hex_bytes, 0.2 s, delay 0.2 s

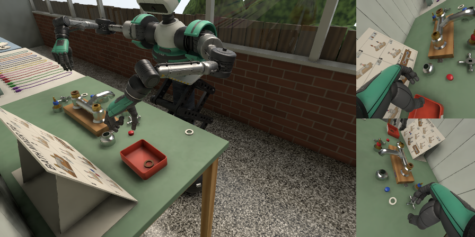R -574 379 1061, 0 100 1, 7 1 -100, 31, tips 15 23 124, 24 70 125, 6 70 125, -10 40 66, -21 39 60. L -198 423 579, 1 100 0, 100 -1 -3, 42, tips 15 -18 125, 24 -75 125, 6 -76 126, -10 -40 66, -21 -39 59. Base. Camera 1380, -2 56 83, 100 4 0

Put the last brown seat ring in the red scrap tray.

800800800800800800ABE80080080080080080080080080080080080080080080098066079E7F77FD7CE8DD800800800800800800800800800800800800800800800800800800
